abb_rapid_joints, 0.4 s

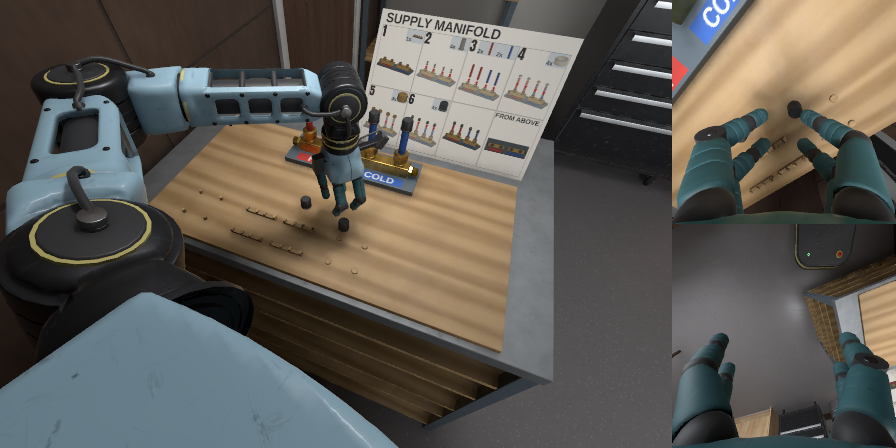R joints 150 54 -130 92 -58 101 119, 447 -320 360, 0 0 -100, 0 100 0, 112, tips 19 -66 131, 19 66 131, -19 66 131, -19 -66 131. L joints 69 77 -77 115 -97 85 -73, 416 339 88, 1 0 -100, -35 -94 -1, 33, tips 18 25 131, 19 -24 131, -19 -23 131, -19 23 131. Torso joints 732. Base. Head 44 53. Camera 107 52 564, 44 42 -80, 69 -72 0
T_ROB_R: MoveAbsJ [150.4,53.5,-130.4,91.9,-57.7,101.3,119.2], vmax, fine, tool0;
T_ROB_R: g_MoveTo 111.7;
T_ROB_R: Set_thumb [18.6,-65.9,131.1];
T_ROB_R: Set_index [18.6,65.8,131.2];
T_ROB_R: Set_middle [-18.6,65.8,131.2];
T_ROB_R: Set_ring [-18.6,-65.8,131.2];
T_ROB_L: MoveAbsJ [69.3,77.4,-76.6,114.6,-97.4,85.4,-73.3], vmax, fine, tool0;
T_ROB_L: g_MoveTo 32.8;
T_ROB_L: Set_thumb [18.1,24.6,130.7];
T_ROB_L: Set_index [18.6,-24.4,130.8];
T_ROB_L: Set_middle [-18.6,-23.4,130.6];
T_ROB_L: Set_ring [-18.6,23.4,130.9];
Set_torso [731.7];
Set_base [0.0,0.0,0.0];
Set_head [43.7,52.8];

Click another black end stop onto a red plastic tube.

T_ROB_R: MoveAbsJ [150.3,53.5,-130.4,91.9,-57.8,101.2,119.2], vmax, fine, tool0;
T_ROB_R: Set_thumb [18.6,-65.8,131.2];
T_ROB_R: Set_index [18.6,65.7,131.2];
T_ROB_R: Set_middle [-18.6,65.7,131.2];
T_ROB_R: Set_ring [-18.6,-65.7,131.2];
T_ROB_L: MoveAbsJ [65.5,79.2,-78.7,118.6,-100.2,80.7,-73.2], vmax, fine, tool0;
T_ROB_L: g_MoveTo 32.7;
T_ROB_L: Set_index [18.6,-24.3,130.8];
T_ROB_L: Set_middle [-18.6,-23.7,130.6];
T_ROB_L: Set_ring [-18.6,23.7,130.9];
